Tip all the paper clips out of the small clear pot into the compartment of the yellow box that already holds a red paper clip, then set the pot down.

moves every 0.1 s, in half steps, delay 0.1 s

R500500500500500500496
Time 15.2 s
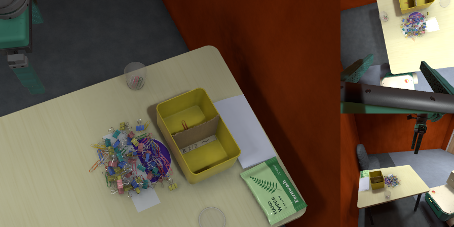C562 R447713390509599511510510401128e399653295

R508510510499498497500
R519528523501496491494
R531548537501494487500
R539564547500492484496
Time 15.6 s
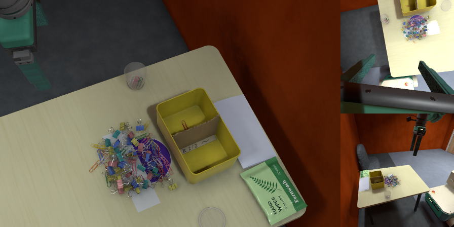C562 R450717393513599511513510401119e400654297

R541574553500492484500
R539576552501492482496
R539576552503492483500
R539578552502494485495
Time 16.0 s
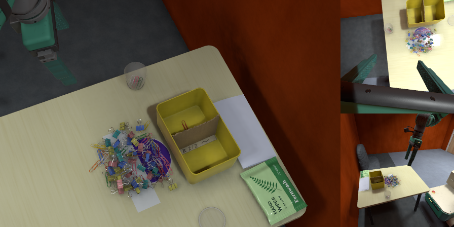C562 R459732404523596513520508402111e403662305

R538580549502494485500
R537580548502494485496e500544547
R539578547500494484500e497544547
R537580548500492484495
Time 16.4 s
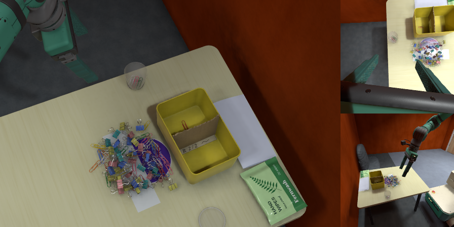C562 R467750414532594515525507403102e405670314

R538580546501492482500
R538580546503494483496
R540580545503492483500
R542580542502492480495
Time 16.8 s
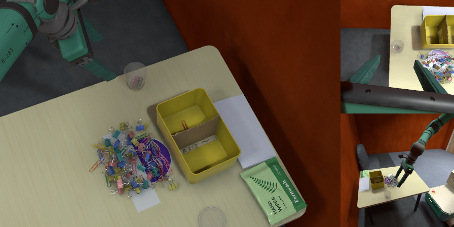C562 R475767424542589517531504405093e405678325

R539572535501492479500
R533556527502492480500
R522534513501494487500
R510514503
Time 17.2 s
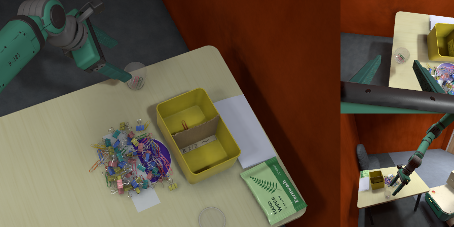C562 R483781431552583521537500407088e405685336

hold
R500498500501500498500
hold
hold
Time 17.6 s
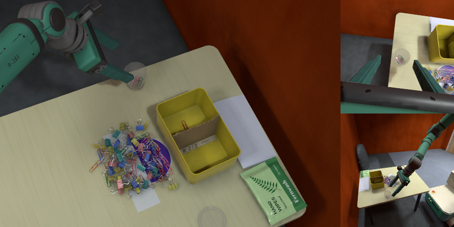C562 R483782431553582521538500407088e404685337

R509510496
R520528491500502500497
R531546491500504500500e501512529
R540560496500504500497e505516545
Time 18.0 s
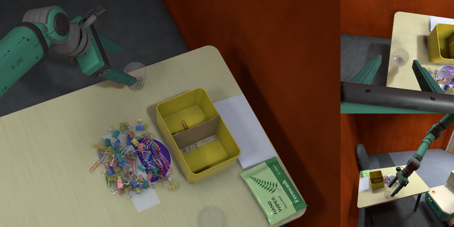C562 R486786430553582521537500407085e404686338

R537556501
R527540505500502500497
R516524505
R510516503500500500497
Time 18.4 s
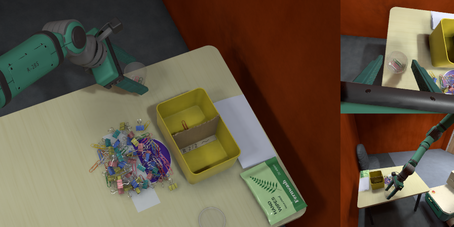C562 R493796430554582520535500406079e407688347

R506508501
R502502501500500500497
R500500500
R500500500500500500497
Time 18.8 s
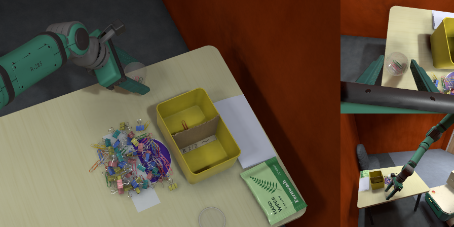C562 R494798431554582520535500406073e408688350

hold
R500500500500500500497
hold
R500500500500500500497
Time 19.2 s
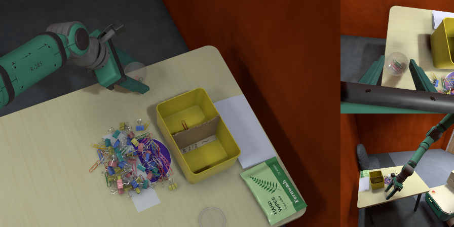C562 R494798431554582520535500406067e408688350

hold
R500500500500500500497
hold
R500500500500500500497
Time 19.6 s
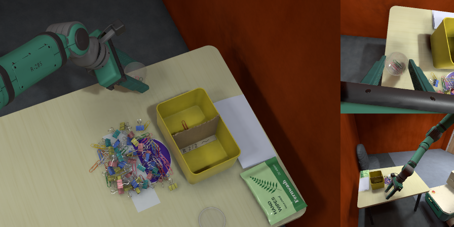C562 R494798431554582520535500406061e408688350

hold
R500500500500500500497
hold
R500498500500500500497
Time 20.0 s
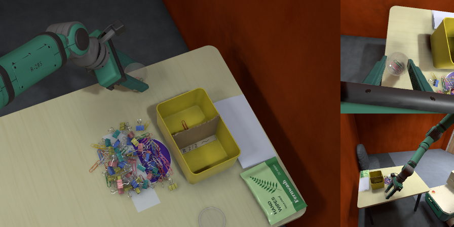C562 R494798431554582520535500406056e408688350

hold
R500500500
R500500500500500500497
R500500500
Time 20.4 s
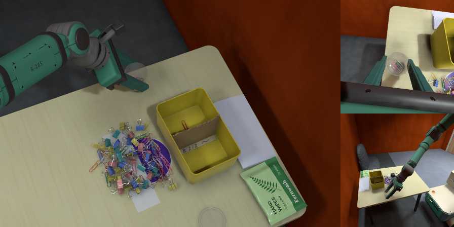C562 R494798431554582520535500406056e408688350

R497500501
hold
R501498498
R505490496
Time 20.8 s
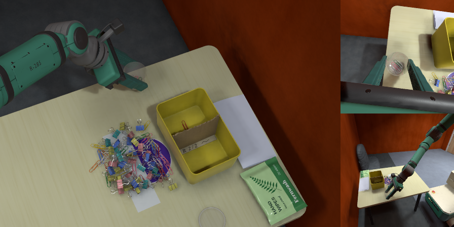C562 R493798431554582520536500407056e407688350

R506478494
R509464489
R516450489500502500500
R527436482504508500500e505484468
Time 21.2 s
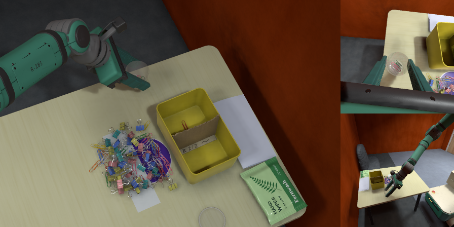C562 R495792429554582520534500406056e408686347

R538430472509516501500
R555432459512524503500
R565440450515528502500
R570450442515530502500
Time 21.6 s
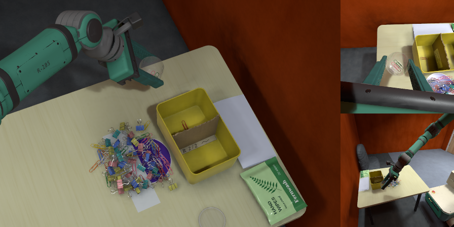C562 R505778422555581518521507403056e410683340

R572462438515530502500e506490490
R575478438515530502500e509494501
R573492441515530502500e511496509
R559504452513526501500
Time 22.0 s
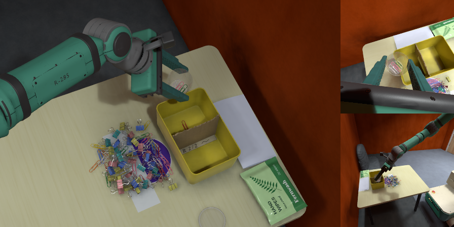C562 R521771409557580515499519402056e412680337

R540510465509520501500
R520508482504512500500
hold
hold
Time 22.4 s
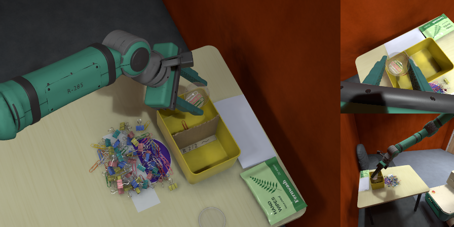C562 R528772403558580512487525404056e414679340

R500498500503500499500
R501498503515508498500
R501498505532516498500
R501496510548522498500
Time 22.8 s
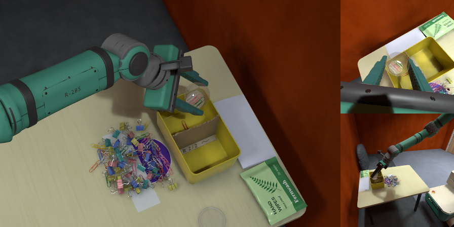C562 R528772403560579516483532407056e413680339

R503494507558528497500e447534496
R502494508562530498500e448534501
R504494509563528496500e457526502
R505494508563528496500
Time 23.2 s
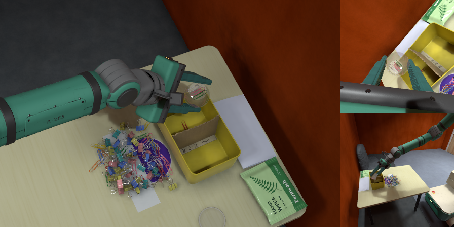C562 R529771405566567535467567434056e403687339

R503492507562530498500
R505490503562530498500
R505492503562528498500
R507492497560530497500
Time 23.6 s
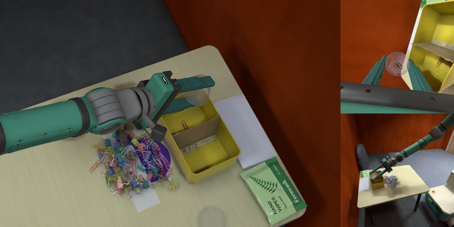C562 R530769406576546546459589480056e399688338

R505490496560530497500
R503490499562528498500
R504490498562528498500
R503492499562530498500
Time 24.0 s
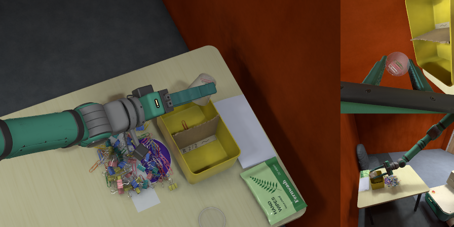C562 R531767405587523544461587530056e405686339

R505492496560530497500
R503494495558528497500
R501496494555526498500
R501496494548524498500
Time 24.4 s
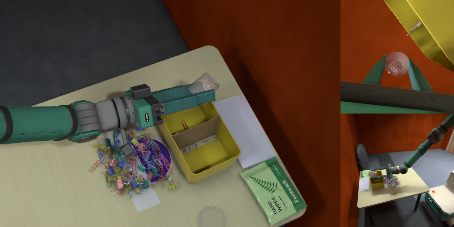C562 R531766405595505531473564572056e404691352

R501496494543522498500
R501496494538520499500
R500500496531516500500
R500500496517510499500
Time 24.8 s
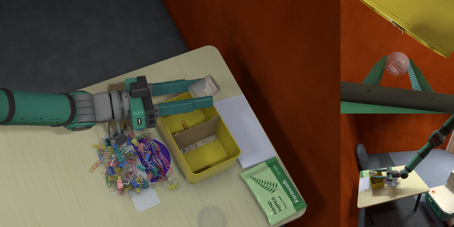C562 R532765403599497516486539591056e405693365

R500500500
hold
R500498500500500500500
R500500500
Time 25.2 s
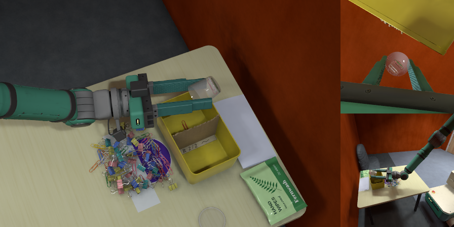C562 R532765403599495513489535593056e406693369

hold
hold
hold
hold
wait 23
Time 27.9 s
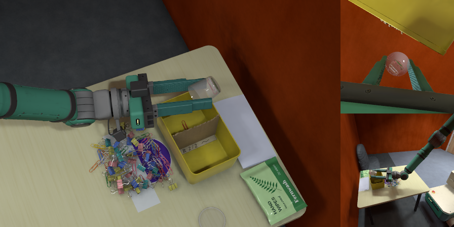C562 R532765403599495513489534593056e406693369

hold
R500498500
hold
R500500500
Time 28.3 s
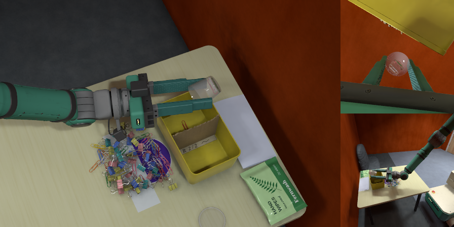C562 R532765403599495514489534593056e406693369

R501500498
hold
hold
R500500500
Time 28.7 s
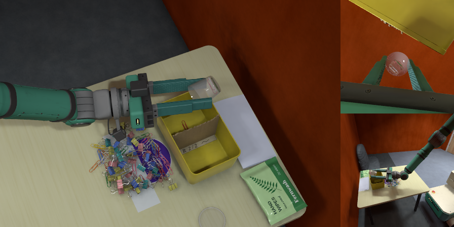C562 R532765403599495513489534593056e406693369

hold
hold
R499500502
hold
R499500502
